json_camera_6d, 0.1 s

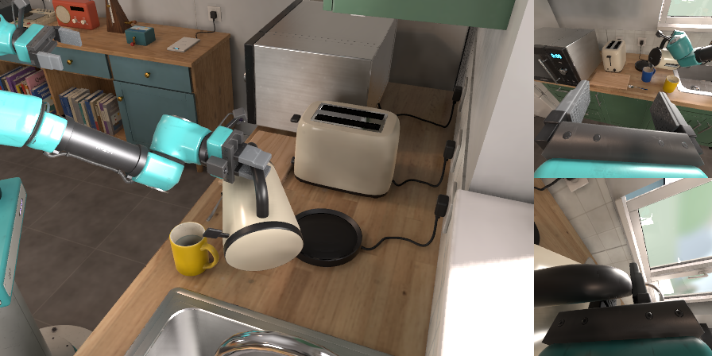R -10 -22 874, 91 31 -26, 2 -68 -73, 23. L -493 -314 1131, 98 20 -3, -17 74 -65, 94. Camera 787, -1 -80 -60
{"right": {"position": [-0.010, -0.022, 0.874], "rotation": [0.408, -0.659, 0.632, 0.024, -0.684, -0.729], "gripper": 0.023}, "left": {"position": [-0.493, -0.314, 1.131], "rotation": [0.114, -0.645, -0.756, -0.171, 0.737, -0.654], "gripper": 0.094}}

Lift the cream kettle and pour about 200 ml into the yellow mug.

{"right": {"position": [-0.012, -0.035, 0.878], "rotation": [0.406, -0.628, 0.663, 0.011, -0.723, -0.691], "gripper": 0.000}, "left": {"position": [-0.493, -0.314, 1.131], "rotation": [0.114, -0.645, -0.756, -0.171, 0.737, -0.654], "gripper": 0.094}}
